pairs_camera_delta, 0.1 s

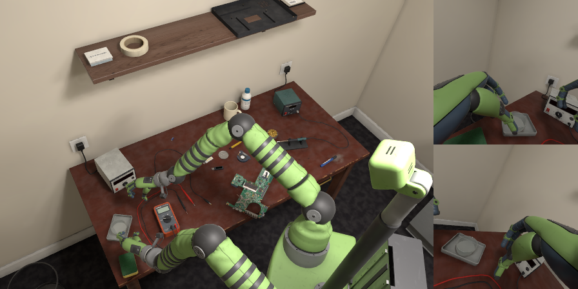R -348 236 1674, -34 59 73, -93 -33 -17, 46, tips 15 10 146, 23 71 144, 6 71 144. L -363 377 1560, -31 -15 94, 93 14 33, 26, tips 16 -11 147, 15 -71 144, 6 -33 81. Camera 2363, 5 -64 -77

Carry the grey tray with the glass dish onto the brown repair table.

done
